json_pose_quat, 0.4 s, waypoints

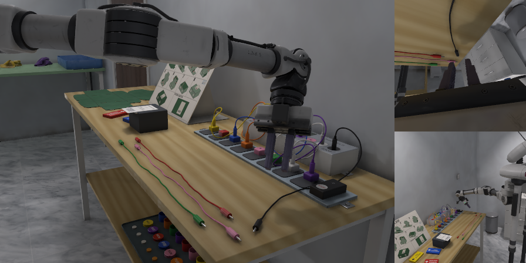R 827 -178 100, -32 -49 -81, 79 -61 5, 23. Base. Camera 536 -773 368, 20 93 -30, 98 -21 0
{"arm": {"position": [0.827, -0.178, 0.100], "rotation": [0.157, 0.857, 0.414, -0.264], "gripper": 0.023}, "base": [0.000, 0.000, 0.000]}

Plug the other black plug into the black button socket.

{"arm": {"position": [0.790, -0.210, 0.048], "rotation": [0.172, 0.821, 0.424, -0.341]}}
